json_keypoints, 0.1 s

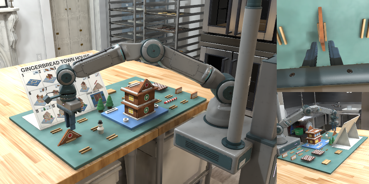R 443 565 984, 0 1 -100, 100 1 0, 22. Base. Camera -483 1089 1547, 66 -66 -37, -71 -71 0
{"arm": {"points": [443.1, 564.1, 1103.7, 422.3, 564.5, 983.7, 463.8, 565.0, 983.7]}, "base": [0.0, 0.0, 0.000]}

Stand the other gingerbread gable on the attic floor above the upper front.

{"arm": {"points": [443.1, 564.4, 1083.5, 422.3, 564.8, 963.5, 463.9, 565.3, 963.5]}, "base": [0.1, 0.0, 0.000]}
